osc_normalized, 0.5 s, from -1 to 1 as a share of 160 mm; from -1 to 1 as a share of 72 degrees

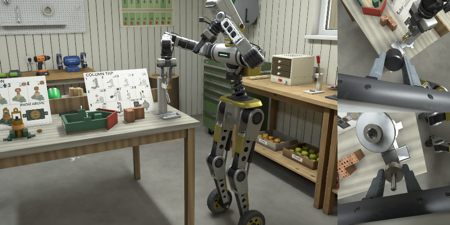R 444 -116 236, 0 0 -100, -98 19 0, 36. L 368 106 426, 45 -49 -75, -74 -67 0, 33. Base. Camera 1347 1675 580, -44 -86 -27, -89 46 -1

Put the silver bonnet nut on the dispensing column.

[-0.002, -0.001, 0.000, -0.001, 0.001, 0.154, 0.16, 0.000, 0.000, 0.000, 0.000, 0.000, 0.000, 0.57, 0.000, 0.000, 0.000]
